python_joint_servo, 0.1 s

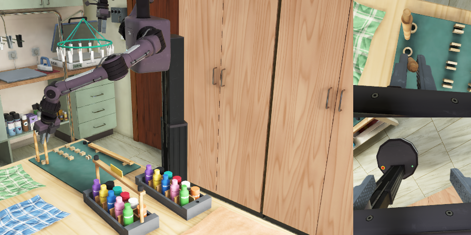R joints 46 142 13 140 -82 74 133, 223 -284 565, 12 6 -99, 2 -100 -6, 110. L joints 73 40 -95 65 -49 8 -122, 621 205 132, 22 -36 -91, -85 -53 0, 12. Torso joints 924. Base. Camera 636 1920 827, -35 -87 -34, -93 37 0
right.servo_j([0.810, 2.483, 0.220, 2.443, -1.430, 1.289, 2.314])
right.gripper.move(0.110)
left.servo_j([1.278, 0.691, -1.666, 1.139, -0.852, 0.146, -2.122])
left.gripper.move(0.012)
torso.move(0.924)
base.move(0.000, 0.000, 0.000)

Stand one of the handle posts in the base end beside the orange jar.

left.servo_j([1.288, 0.694, -1.663, 1.146, -0.863, 0.147, -2.119])
left.gripper.move(0.000)
